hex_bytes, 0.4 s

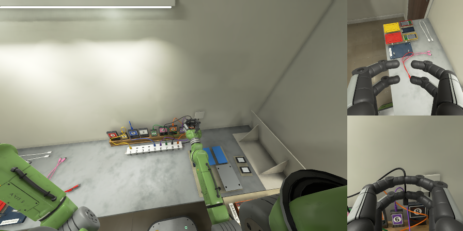R 113 563 537, -9 -8 99, 99 5 10, 0, tips 18 -5 130, 18 5 130, -18 8 131, -18 -7 131. L -630 479 148, -64 77 7, 11 0 99, 21, tips 18 18 131, 18 -18 130, -18 -18 131, -18 18 131. Base. Camera 806, 0 69 72, 100 0 0

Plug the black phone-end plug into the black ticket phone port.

79391492C83087F7A6FFF80181B7E48007E57E58007DB7CE80081B7DB8007F97FD800800800D6A800800800800800800800800800800800800800800800
